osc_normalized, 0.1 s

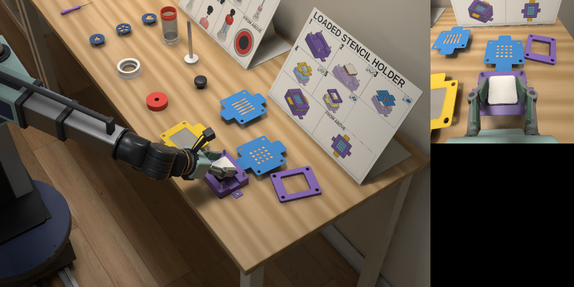R 618 533 838, -1 80 -59, 100 1 0, 55. Base. Camera 1499 -34 2088, -57 35 -74, 55 84 -2

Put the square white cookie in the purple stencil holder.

[0.000, 0.001, -0.022, 0.000, 0.000, 0.000, -0.09, 0.000, 0.000, 0.000]
